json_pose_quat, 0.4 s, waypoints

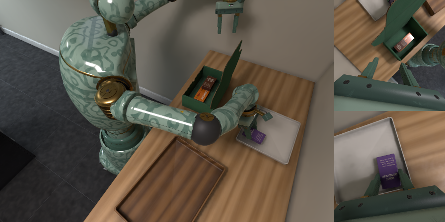R 636 -299 38, 29 -30 -91, -71 -70 1, 48. L 610 123 273, -3 -37 -93, -100 7 1, 60. Base. Camera 237 -678 794, 5 59 -81, 99 -13 -4
{"right": {"position": [0.636, -0.299, 0.038], "rotation": [0.086, 0.901, -0.376, 0.197], "gripper": 0.048}, "left": {"position": [0.610, 0.123, 0.273], "rotation": [0.140, 0.671, -0.716, 0.128], "gripper": 0.060}, "base": [0.000, 0.000, 0.000]}

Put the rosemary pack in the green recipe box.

{"right": {"position": [0.634, -0.300, 0.066], "rotation": [0.086, 0.901, -0.376, 0.196], "gripper": 0.038}}
